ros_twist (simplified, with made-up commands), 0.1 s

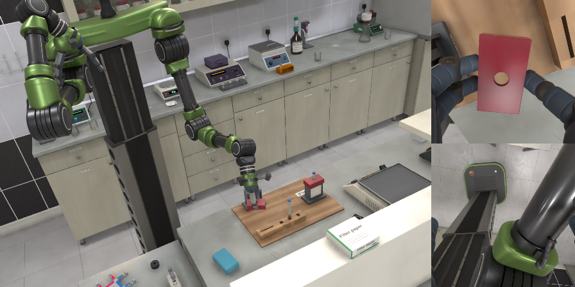R 250 -230 1628, 6 0 -100, 2 -100 0, 126, tips 0 -75 146, 12 74 147, -12 74 147. L 612 181 1022, 8 10 -99, 76 -65 0, 36, tips 0 26 144, 12 -28 146, -12 -28 146. Base. Camera 1487 -518 1995, -73 46 -51, 59 79 -13

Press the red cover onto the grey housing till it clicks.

right_twist: {linear: {x: 0.000, y: 0.000, z: 0.000}, angular: {x: 0.00, y: 0.00, z: 0.00}}
right_gripper: {position: 0.126}
right_thumb: {thumb_x: 0.000, thumb_y: 0.000, thumb_z: 0.000}
right_index: {index_x: 0.000, index_y: 0.000, index_z: 0.000}
right_middle: {middle_x: 0.000, middle_y: 0.000, middle_z: 0.000}
left_twist: {linear: {x: -0.092, y: 0.049, z: 0.078}, angular: {x: 0.07, y: 0.01, z: 0.67}}
left_gripper: {position: 0.022}
left_thumb: {thumb_x: 0.000, thumb_y: 0.000, thumb_z: 0.000}
left_index: {index_x: 0.000, index_y: 0.000, index_z: 0.000}
left_middle: {middle_x: 0.000, middle_y: 0.000, middle_z: 0.000}
cmd_vel: {linear: {x: 0.000, y: 0.000}, angular: {z: 0.00}}
